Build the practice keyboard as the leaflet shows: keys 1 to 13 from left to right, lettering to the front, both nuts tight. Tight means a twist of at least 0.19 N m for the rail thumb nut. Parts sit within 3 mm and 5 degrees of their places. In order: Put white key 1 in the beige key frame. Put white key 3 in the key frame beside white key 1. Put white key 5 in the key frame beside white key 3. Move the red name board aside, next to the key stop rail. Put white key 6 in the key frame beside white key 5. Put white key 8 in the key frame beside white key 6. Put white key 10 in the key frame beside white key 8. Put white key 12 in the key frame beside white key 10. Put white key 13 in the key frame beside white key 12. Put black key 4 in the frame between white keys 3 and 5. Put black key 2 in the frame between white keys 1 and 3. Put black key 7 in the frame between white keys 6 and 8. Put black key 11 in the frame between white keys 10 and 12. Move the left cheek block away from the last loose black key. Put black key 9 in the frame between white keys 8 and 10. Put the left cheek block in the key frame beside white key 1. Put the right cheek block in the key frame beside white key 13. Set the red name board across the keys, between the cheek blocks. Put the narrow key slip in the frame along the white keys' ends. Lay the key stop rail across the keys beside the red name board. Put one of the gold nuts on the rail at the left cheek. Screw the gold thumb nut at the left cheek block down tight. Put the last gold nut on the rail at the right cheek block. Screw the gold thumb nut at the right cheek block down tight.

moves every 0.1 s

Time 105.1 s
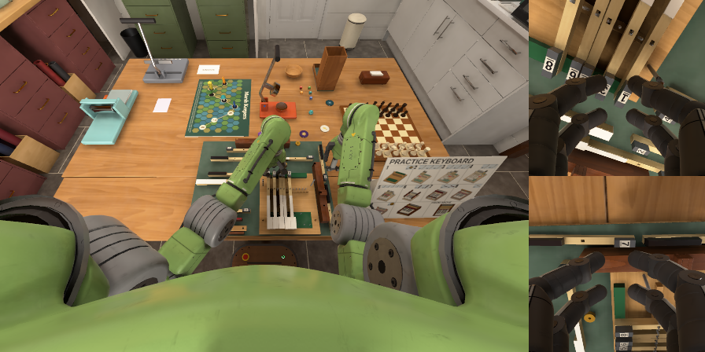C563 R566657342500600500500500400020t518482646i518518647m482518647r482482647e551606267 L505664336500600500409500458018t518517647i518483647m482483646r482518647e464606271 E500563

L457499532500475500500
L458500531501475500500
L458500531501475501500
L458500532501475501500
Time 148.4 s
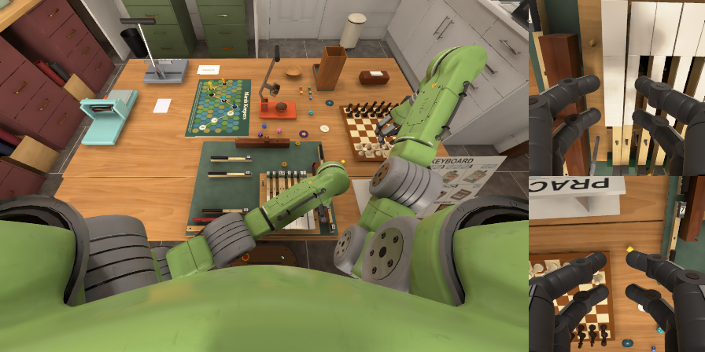C563 R606624349500600500400500501017t518483646i518517647m482516647r482484647e570585285 L543669297500600501400500500031t518524646i518476646m482476647r482524646e476607260 E500563

L501501455
L501504466
L501508477
L500510488
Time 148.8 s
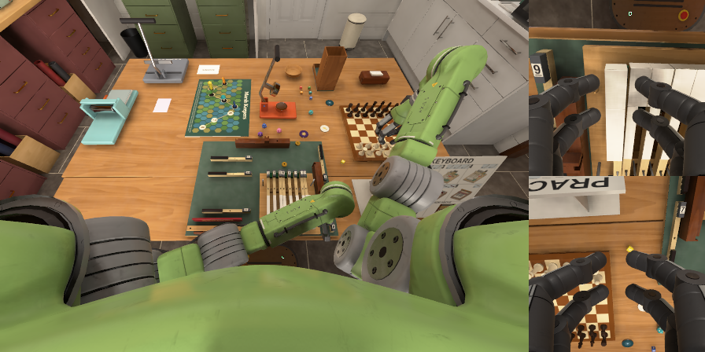C563 R606624349500600500400500501017t518483646i518517647m482516647r482484647e570584285 L543671285500600500400500500032t518524646i518476647m482476647r482524646e473608254 E500563

L499510495
L498506499
L497502500
L497500500
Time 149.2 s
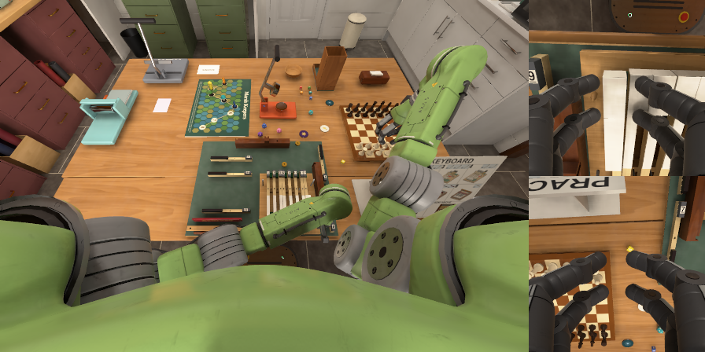C563 R606624349500600500400500501017t518483646i518517647m482516647r482484647e570584285 L543674285500600500400500500032t518524646i518476647m482476647r482524646e472610254 E500563

L497500499
L497500499r500500501
L496499499
hold
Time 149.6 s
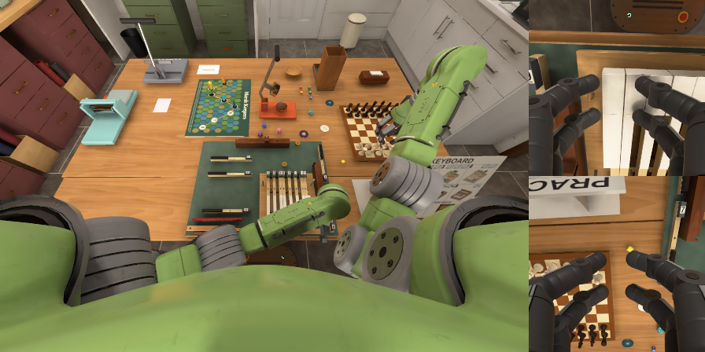C563 R606624349500600500400500501017t518483646i518517647m482516647r482484647e570584285 L542674285500600500400500500032t518524646i518476647m482476647r482524647e471610253 E500563

L497500499
hold
L498499499
L500496499
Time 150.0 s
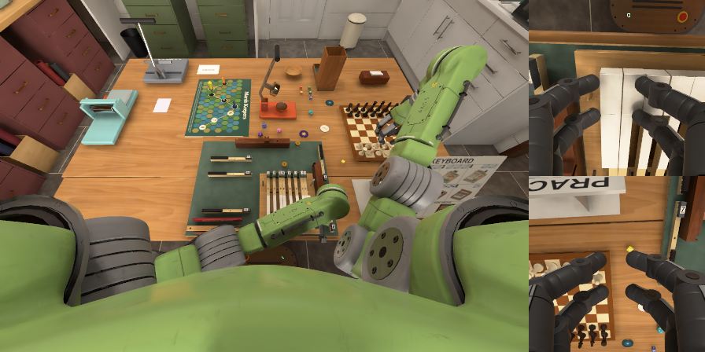C563 R606624349500600500400500501017t518483646i518517647m482516647r482484647e570584285 L541674285500600500400500500032t518524646i518476647m482476647r482524647e471610253 E500563

L501493499
L502491499
L502491499
hold
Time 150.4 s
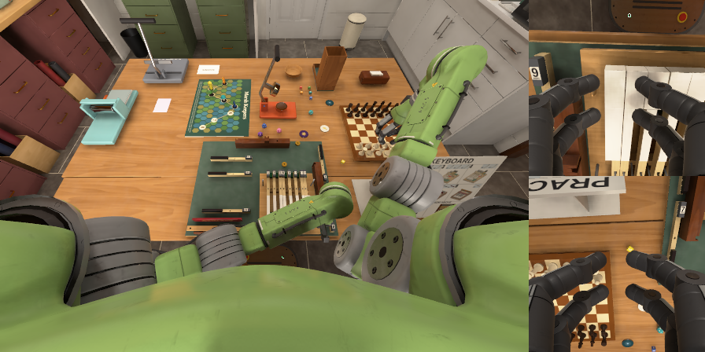C563 R606624349500600500400500501017t518483646i518517647m482516647r482484647e570584285 L542670285500600500400500500032t518524646i518476647m482476647r482524647e471608254 E500563

hold
L500499500
hold
hold
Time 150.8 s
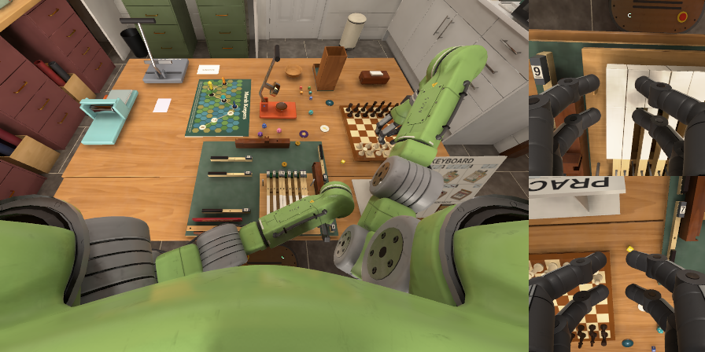C563 R606624349500600500400500501017t518483646i518517647m482516647r482484647e570584285 L543670285500600500400500500032t518524646i518476647m482476647r482524647e472608254 E500563

L498489499
L496479500
L488474506500502500500
L477476512500506500500
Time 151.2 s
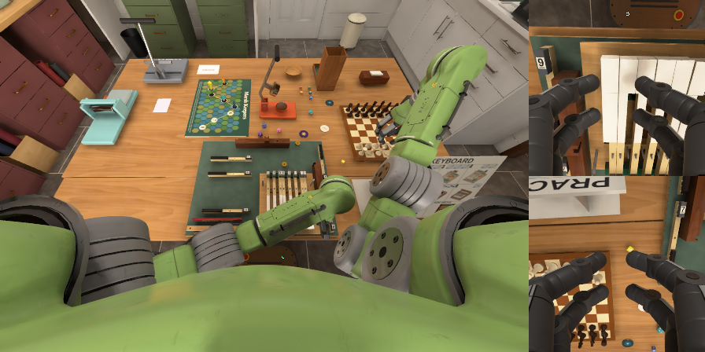C563 R606624349500600500400500501017t518483646i518517647m482516647r482484647e569584285 L539662287500600500400500502032t518524646i518476647m482476647r482524647e470605254 E500563

L467484519500514500500
L460495523500521501500t500498500i500504500m500503500r500496500
L455500526500524501500t500496500i500506500m500505500r500494500
L452500528500524501500t500496500
